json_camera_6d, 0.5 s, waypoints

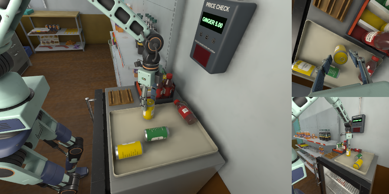R 14 24 647, -3 78 63, 54 -52 66, 68. Base. Camera 536, 5 -77 -64
{"arm": {"position": [0.014, 0.024, 0.647], "rotation": [-0.839, -0.359, 0.409, 0.543, -0.516, 0.662], "gripper": 0.068}, "base": [0.000, 0.000, 0.000]}

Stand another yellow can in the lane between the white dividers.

{"arm": {"position": [0.014, 0.024, 0.647], "rotation": [-0.836, -0.362, 0.413, 0.549, -0.514, 0.659], "gripper": 0.049}, "base": [0.000, 0.000, 0.000]}
